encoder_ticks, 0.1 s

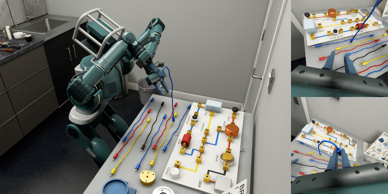R joints 138 43 -86 109 -91 95 28, 448 -167 337, 76 -3 -65, 38 -79 48, 12. L joints 139 31 -117 135 -112 52 86, 411 30 122, 67 -33 -66, -49 -87 -7, 30. Torso joints 280. Base. Camera 756 -1089 844, -32 78 -54, 93 37 -2
3616,2535,1070,3283,1013,3128,2368,12,3630,2399,719,3583,769,2641,3024,30,280,0,0,2048

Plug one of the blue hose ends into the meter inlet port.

3597,2553,1062,3306,995,3112,2373,0,3587,2332,740,3583,684,2682,3153,30,281,0,0,2048
